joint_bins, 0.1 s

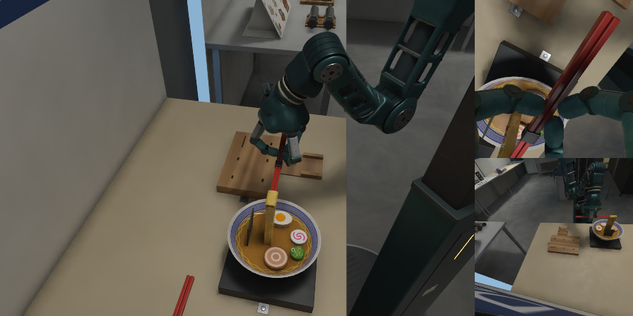R joints -91 7 131 -23 -108 -153, 104 319 214, -6 -6 -100, -62 -78 8, 13, tips 0 -18 134, 11 7 134, -12 7 134. Torso joints 830. Base. Camera -349 635 729, 66 -30 -69, -43 -90 -2

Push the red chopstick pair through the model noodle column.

127 129 127 127 128 129 0 128 128 128 128 128 128 128 128 128 128 128 128 128
